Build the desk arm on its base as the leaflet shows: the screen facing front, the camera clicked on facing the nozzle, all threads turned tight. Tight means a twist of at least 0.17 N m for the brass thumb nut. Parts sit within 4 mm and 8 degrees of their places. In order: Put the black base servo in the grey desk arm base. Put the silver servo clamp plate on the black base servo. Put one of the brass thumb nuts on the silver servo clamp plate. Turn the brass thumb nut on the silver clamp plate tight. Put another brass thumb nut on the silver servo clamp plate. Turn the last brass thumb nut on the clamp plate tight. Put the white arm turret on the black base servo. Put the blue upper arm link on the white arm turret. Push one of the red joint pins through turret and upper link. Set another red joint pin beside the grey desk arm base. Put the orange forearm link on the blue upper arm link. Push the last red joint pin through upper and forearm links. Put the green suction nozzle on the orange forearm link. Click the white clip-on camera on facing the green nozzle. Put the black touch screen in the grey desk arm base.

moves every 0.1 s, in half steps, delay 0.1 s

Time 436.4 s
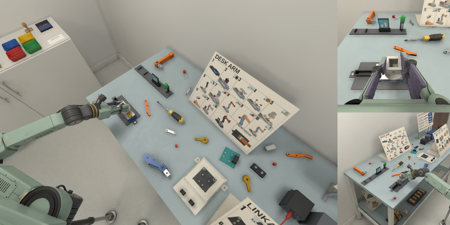C560 R431673365562557555566501425033e316643284

hold
hold
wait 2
R500500502500500500514
hold
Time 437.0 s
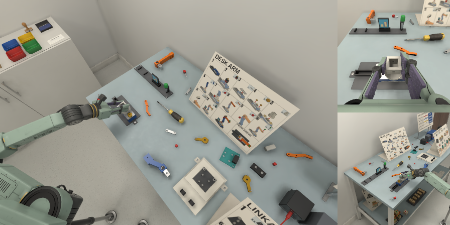C560 R431673365561557554566501425033e316642284

hold
hold
hold
hold
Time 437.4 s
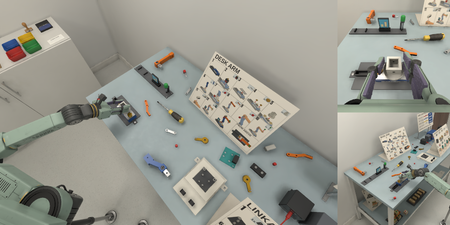C560 R431673365561557554566501425047e317642284

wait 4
R500500498
hold
hold
R498498498
R493478495
R490456487496500499508
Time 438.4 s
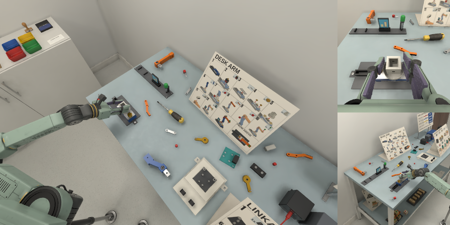C560 R431673365561557554566501425047e316642284

R494440471483494496500
R503444451467488493500
R523466434448480491500
R540496426434476489500
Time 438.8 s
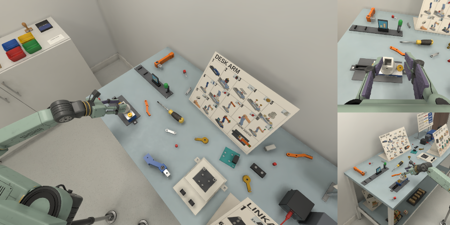C560 R430662357560563549570487430055e316636280

R550510420428472488500
R548514423428472490500
R548512421426468494500e536466541
R548512421427468500500e540484555
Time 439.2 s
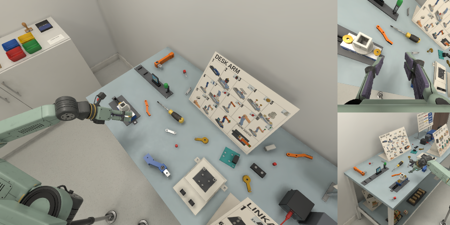C560 R440664342559577525579453461055e322626285

R548512423430466506500e541500565
R546512423432466507500e547498562
R546510423433464513500e551496564
R546510423434462517500e555502565
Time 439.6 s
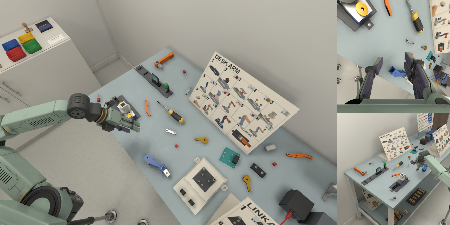C560 R449666326553585499585447507055e330623297

R548512421434462521500e562506566
R546512423437462525500e564512566
R544514423439462529500e565508560
R541518430443466528500e560520556
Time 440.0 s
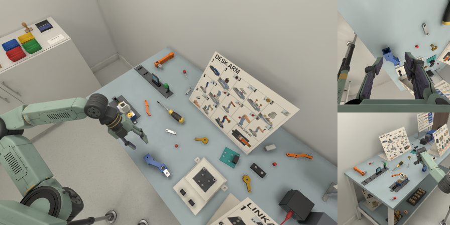C560 R459668310543586473583474549055e342624310

R529528448459474522500e544524540
R518534469474484514500
R508524487
R503510495496498501500
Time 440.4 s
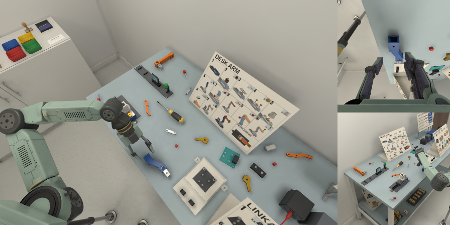C560 R465674301538582457575500566055e351627319

hold
hold
R500518500
R502540498502502500500
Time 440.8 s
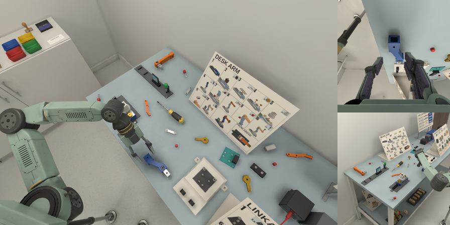C560 R465675300538582457575500566055e352628319

R503552495
R505552495
R505548493
R505538493
